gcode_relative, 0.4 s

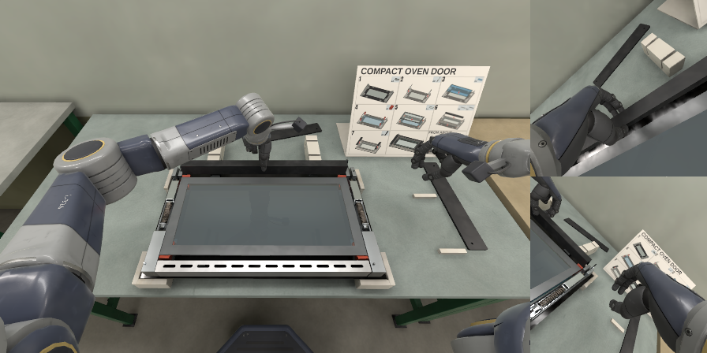R 466 -372 1031, 17 4 -99, 95 25 17, 17, tips 15 31 125, 24 63 125, 6 63 126, -10 40 66, -21 39 59. L 588 2 920, -21 -2 -98, -98 1 21, 21, tips 15 -28 124, 23 -63 125, 5 -64 125, -10 -43 56, -22 -42 51. Base. Head 0 51. Camera 110 -2 1454, 62 0 -78, 0 -100 0

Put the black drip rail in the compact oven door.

T1 G91 G1 X0.0 Y0.0 Z0.0 A0.0 B0.0 C0.0 S17.5
T2 G91 G1 X-1.9 Y0.0 Z-9.7 A0.0 B0.0 C0.0 S6.2
